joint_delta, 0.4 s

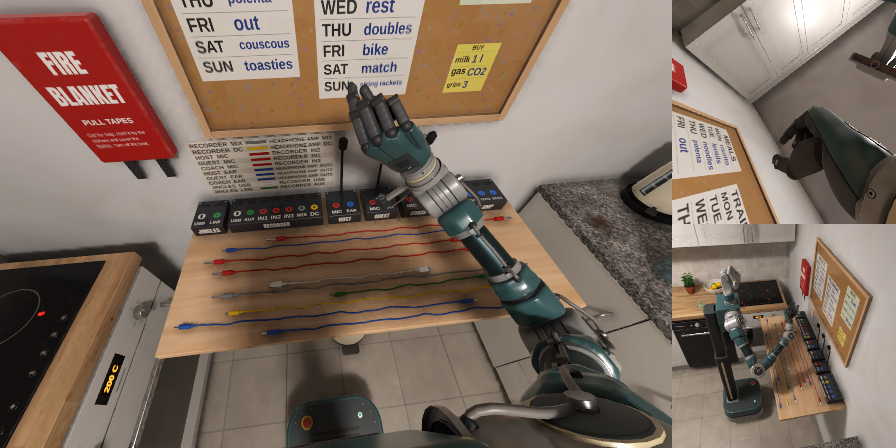R joints 22 43 -20 117 9 38 -26, 496 -94 1381, 70 34 62, -66 65 39, 9, tips 15 30 124, 15 64 125, 6 43 75, -10 40 66, -22 39 60. Torso joints 831. Base. Head -7 52. Camera 128 -14 1545, 62 -7 -78, -12 -99 0

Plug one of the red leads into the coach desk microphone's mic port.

R350584596462658264569501t500500500i500501500m500500500r500500500l501500500 B500500500
